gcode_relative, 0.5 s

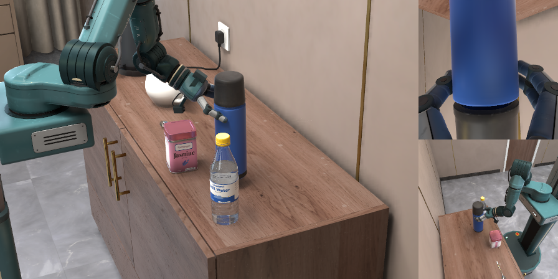R 493 -35 201, 65 -54 -54, 64 77 0, 65, tips 0 -43 123, 10 36 123, -10 36 123. Camera -95 -1437 899, 32 83 -45, 93 -38 -4

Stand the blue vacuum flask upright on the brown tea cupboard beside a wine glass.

G91 G1 X-70.3 Y2.6 Z-25.5 A-0.1 B-0.2 C-2.3 S50.6
